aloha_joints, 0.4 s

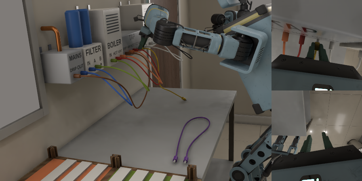R joints 138 77 -99 129 -77 96 -152, 368 -342 230, 0 1 -100, 43 -90 -1, 35. L joints 134 35 -86 91 80 -92 65, 613 195 345, 46 8 -88, 17 -99 0, 15. Torso joints 409. Base. Camera -355 1685 613, 55 -79 -28, -83 -55 -7
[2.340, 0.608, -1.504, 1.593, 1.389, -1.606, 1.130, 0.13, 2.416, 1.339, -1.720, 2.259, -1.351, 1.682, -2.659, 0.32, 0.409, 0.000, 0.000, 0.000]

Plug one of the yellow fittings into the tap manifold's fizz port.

[2.338, 0.604, -1.504, 1.572, 1.382, -1.600, 1.116, 0.00, 2.415, 1.337, -1.721, 2.257, -1.352, 1.681, -2.659, 0.32, 0.409, 0.000, 0.000, 0.000]
